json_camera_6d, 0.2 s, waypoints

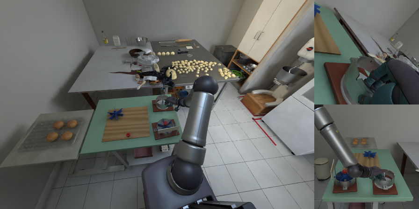R 92 7 984, -28 45 85, -71 -69 13, 1, tips 16 37 124, 21 55 125, 4 51 124, -13 51 121, -28 58 109. Base. Camera 811, 0 -67 -74
{"arm": {"position": [0.092, 0.007, 0.984], "rotation": [-0.646, 0.564, -0.514, -0.709, -0.692, 0.133], "gripper": 0.001, "thumb": [0.016, 0.037, 0.124], "index": [0.021, 0.055, 0.125], "middle": [0.004, 0.051, 0.124], "ring": [-0.013, 0.051, 0.121], "little": [-0.028, 0.058, 0.109]}, "base": [0.000, 0.000, 0.000]}

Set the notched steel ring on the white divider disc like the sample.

{"arm": {"position": [0.091, 0.008, 0.985], "rotation": [-0.633, 0.578, -0.515, -0.718, -0.687, 0.111], "gripper": 0.000, "thumb": [0.014, 0.052, 0.119], "index": [0.020, 0.044, 0.122], "middle": [0.004, 0.050, 0.123], "ring": [-0.013, 0.049, 0.120], "little": [-0.027, 0.056, 0.108]}, "base": [0.000, 0.000, 0.000]}
